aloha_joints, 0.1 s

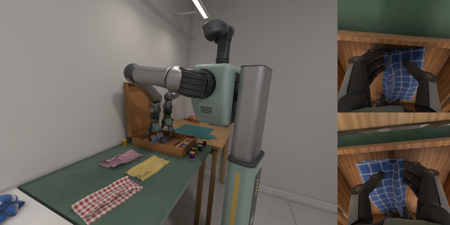R joints 102 25 -128 99 -56 6 -32, 524 -155 38, 0 0 -100, -97 -23 0, 40, tips 0 -30 145, 23 28 147, 0 28 147, -23 28 147. L joints 99 9 -122 98 -59 5 11, 480 23 37, 0 0 -100, 97 23 -1, 40, tips 0 30 145, 23 -28 146, 0 -28 147, -23 -28 146. Torso joints 736. Base. Camera -290 817 437, 63 -76 -16, -77 -64 5
[1.732, 0.153, -2.124, 1.704, -1.024, 0.093, 0.197, 0.32, 0.000, 0.030, 0.145, 0.023, -0.028, 0.146, 0.000, -0.028, 0.147, -0.023, -0.028, 0.146, 1.783, 0.436, -2.225, 1.720, -0.985, 0.105, -0.551, 0.32, 0.000, -0.030, 0.145, 0.023, 0.028, 0.147, 0.000, 0.028, 0.147, -0.023, 0.028, 0.147, 0.736, 0.000, 0.000, 0.000]

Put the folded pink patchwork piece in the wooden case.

[1.732, 0.153, -2.124, 1.704, -1.024, 0.093, 0.197, 0.32, 0.000, 0.029, 0.145, 0.023, -0.028, 0.146, 0.000, -0.028, 0.147, -0.023, -0.028, 0.146, 1.783, 0.435, -2.225, 1.721, -0.985, 0.106, -0.549, 0.32, 0.000, -0.030, 0.145, 0.023, 0.028, 0.147, 0.000, 0.028, 0.147, -0.023, 0.028, 0.147, 0.736, 0.000, 0.000, 0.000]
